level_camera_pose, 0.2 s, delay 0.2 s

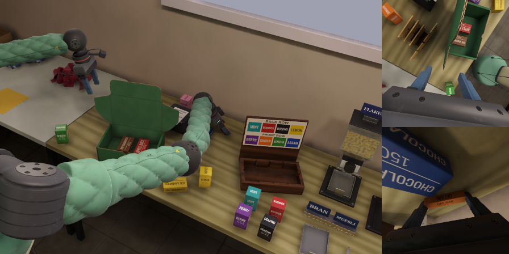R 216 1126 1398, 54 82 21, -37 0 93, 89. L -358 874 1313, 23 97 -4, -18 0 -98, 64. Base. Camera 1143, 3 63 78, 100 -5 0
R554782599554582521463500593089 L410719578523597496482500402064 B500500500

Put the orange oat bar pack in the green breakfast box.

R554773599554582521463501593084 L410718578
